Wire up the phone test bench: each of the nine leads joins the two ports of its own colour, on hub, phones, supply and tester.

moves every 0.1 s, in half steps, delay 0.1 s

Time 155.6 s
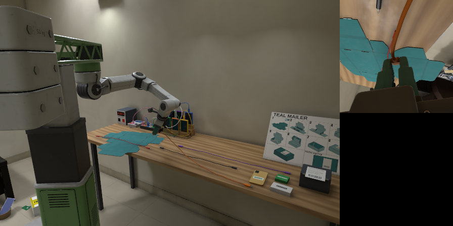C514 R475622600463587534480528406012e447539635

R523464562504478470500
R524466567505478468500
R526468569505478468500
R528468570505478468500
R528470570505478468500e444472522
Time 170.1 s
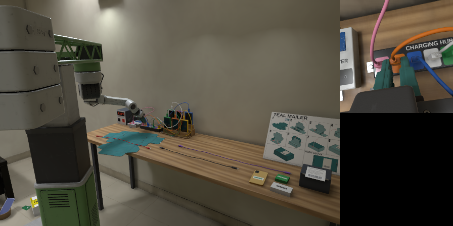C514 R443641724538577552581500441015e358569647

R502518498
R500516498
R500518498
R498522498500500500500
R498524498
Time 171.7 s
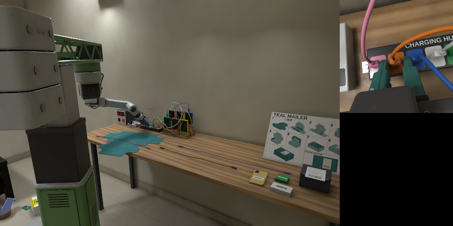C514 R444646725538576552581500441023e360573646

R491478486e480482500
R480454469e456468494
R467432456e435458488
R461424446e428454482
R456418441e424452475
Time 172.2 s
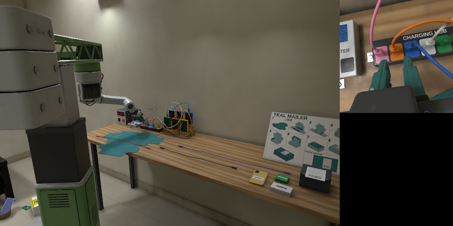C514 R439636718537576553581501441023e352567645

R453416436e423450469
R450420432e428448466
R448426429e429452460
R448434429e430458454
R451442432e434478449
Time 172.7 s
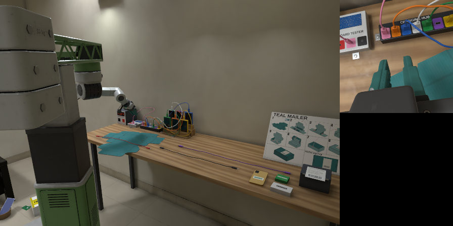C514 R426615700538576553581501441023e332554636

R461454444e451500454
R474468461e465506466
R486484481
R495494493
hold
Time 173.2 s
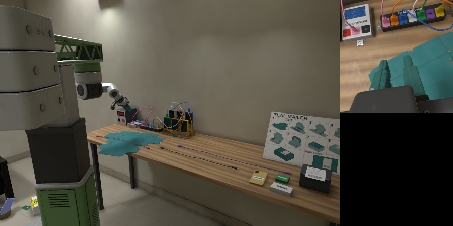C514 R418606689538576553581501441023e320552626

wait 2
R500490500e500490500
R500472500e500474500
R500456500e500460500
R500452500e500456500
R500454500e500456500
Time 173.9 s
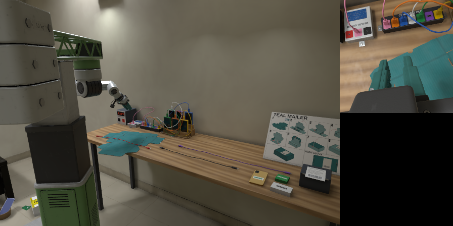C514 R418601689538576552581501441023e320547626

R500464500e500462500
R500480500e500476500
hold
hold
R500498498
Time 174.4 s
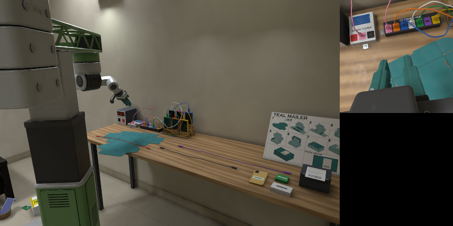C514 R418593689538576552581501441023e320539626

hold
hold
Re502512498
Re501530494
hold
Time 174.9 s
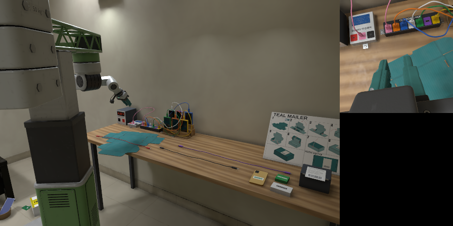C514 R418593689538576552581501441023e320540626

hold
hold
hold
B499497498
B496489493
B492480486
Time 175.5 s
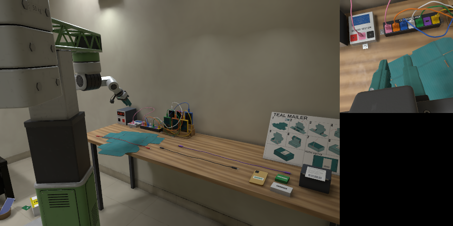C514 R419593689538576552581500441023e321543625

B489473480
B486466475
B484460471
B481454468
B480451465
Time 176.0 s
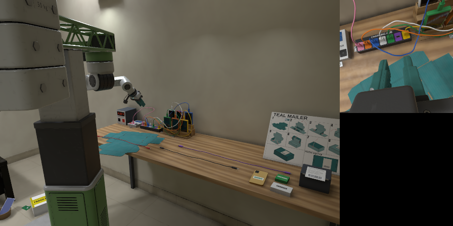C514 R452593680542576549576501435023e349543624

B479450464
B479450464
B479450464
B481453466
B483458470
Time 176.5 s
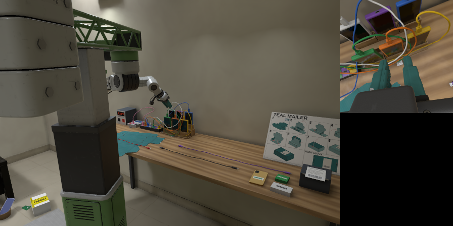C514 R505593658548576543566501425023e396543616

B485464474
B488470478
B491478484
B495486490
hold
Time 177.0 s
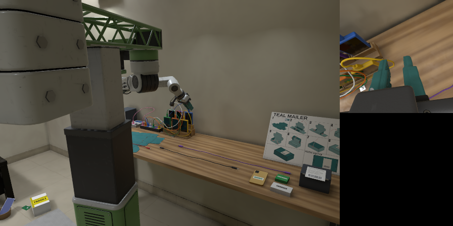C514 R540593639552577538559501419023e427543608

hold
hold
hold
hold
hold
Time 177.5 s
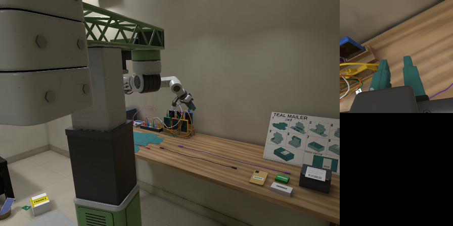C514 R542593637552576538558501419023e429543607

R509500477494494501500
R521500453485488501500
R533502432480482500500
R539502416473480500500e556512523
R543502407471478500500e566512525
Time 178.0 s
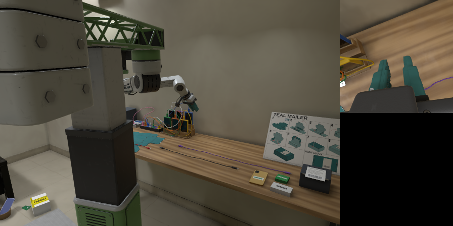C514 R547594627549580534566491425023e434545609

R543500405471476500500e571514524
R543502405471476500500e578522519
R545502406469476501500e580522518
R545502406469476499500
R545502406471476500500
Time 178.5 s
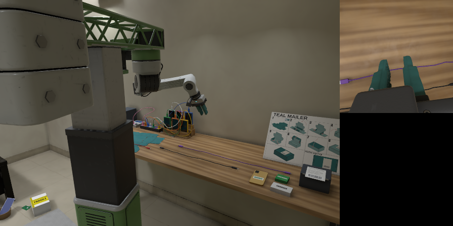C514 R559594602543588521580474446023e454549615

R545502407471476500500
R548506410469476499500e585530496
R552510413469476499500e584530492
R553512415471476500503
R557514418471476500500
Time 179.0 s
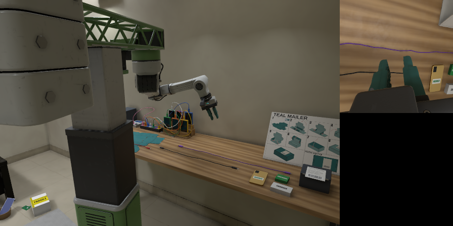C514 R572596578540591506589463474023e476557615

R558518423469478499500
R561522425469478499500e568542468
R564526430471476500500e565538467
R568528433471476500500e562540462
R569530435470476497500e555546457
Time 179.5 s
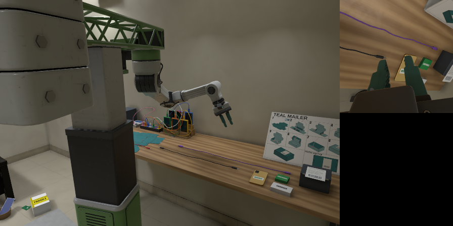C514 R589602558540591489592460505026e496568608

R573534440472476498500e549546455
R574538443471476500500e547544453
R576540445471476500500e546542451
R578540445470476497500e542538448
R579538446470476497500e540536447
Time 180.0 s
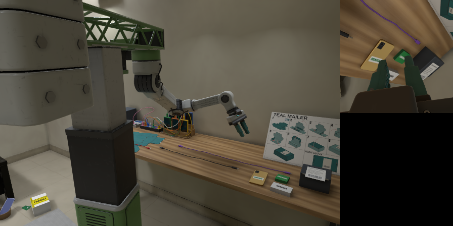C514 R609612542544586475587466535026e510580596

R579540448472476498500e541532445
R579540448472476498500e539530443
R579538448472476498500e539526443
R579540450472476498500e540522441
R580544452472476498500e538518441
